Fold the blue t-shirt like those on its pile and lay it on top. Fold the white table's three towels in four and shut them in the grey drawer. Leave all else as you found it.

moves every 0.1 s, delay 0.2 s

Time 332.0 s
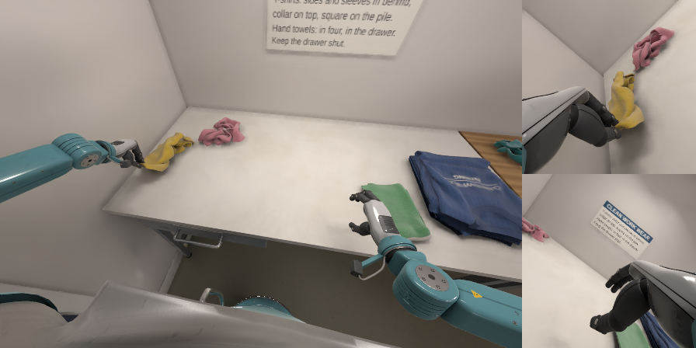C548 R567609312495583555514446583060t515509624i521584625m504584626e629567232 L388612364493598516504516401000t516467625i522452625m505452626e372551265 E510550

R502493504499497505500 L521470496503502498500
R501493504499498505500 L521470496503502499500
R501493504499498506500 L522471497503502499500
R501493504498497506500 L522471497503502498500
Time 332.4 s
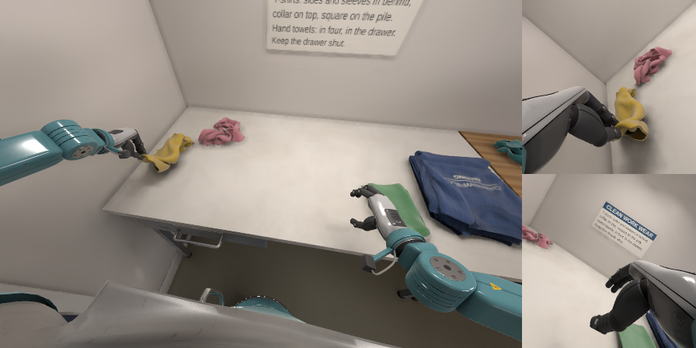C548 R567606314487584553514448585060t515509624i521584625m504584626e631562230 L396601363495598520503520402000t516467625i522451625m505452626e370544264 E510550

R501493504498497505500 L522471497503502498500
R501493503499497505500 L523471497503502499500
R501494503499497505500 L523471497503502499500
R501494504499497505500 L523472497503502499500
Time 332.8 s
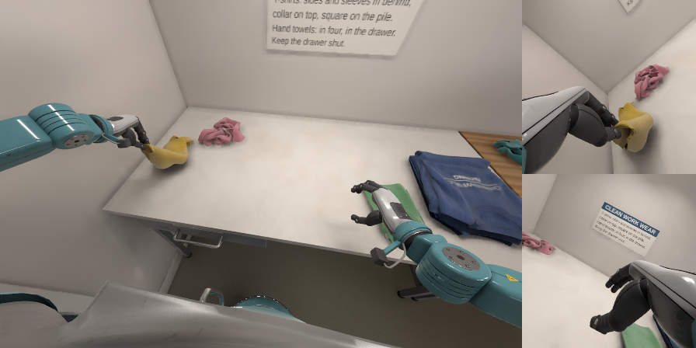C548 R567603316477583550515452586060t515509624i521584625m504584626e633558230 L406587361497597525501525403000t516467625i522451625m505452626e370540263 E510550

R501493504499497506500 L524472497503502498500e503505507
R501493503499497506500 L524473496503502498500
R501494503498497506500 L525473496503502499500
R501494504498498506500 L525474496502502500500
